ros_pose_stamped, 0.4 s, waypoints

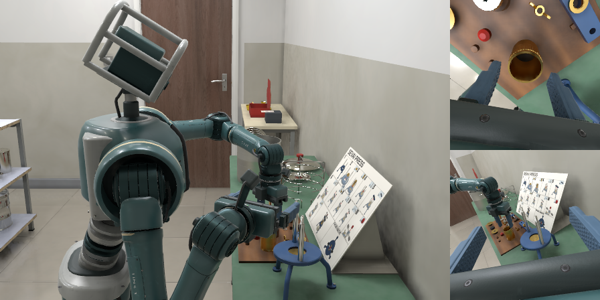R 301 -279 324, 60 79 -7, 80 -61 -3, 110. L 418 140 96, 0 0 -100, 45 -90 0, 62. Base. Camera 88 -1098 655, 15 96 -26, 99 -15 0
right_pose: {position: {x: 0.3009, y: -0.2786, z: 0.3240}, orientation: {x: -0.660, y: -0.315, z: -0.606, w: 0.313}}
right_gripper: {position: 0.1100}
left_pose: {position: {x: 0.4183, y: 0.1395, z: 0.0963}, orientation: {x: -0.974, y: -0.229, z: 0.001, w: 0.002}}
left_gripper: {position: 0.0618}
base: {forward: 0.0000, left: 0.0000, turn_left: 0.000}

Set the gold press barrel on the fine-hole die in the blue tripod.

left_pose: {position: {x: 0.4191, y: 0.1399, z: 0.0700}, orientation: {x: -0.974, y: -0.229, z: 0.002, w: 0.002}}
base: {forward: 0.0000, left: -0.0001, turn_left: 0.000}
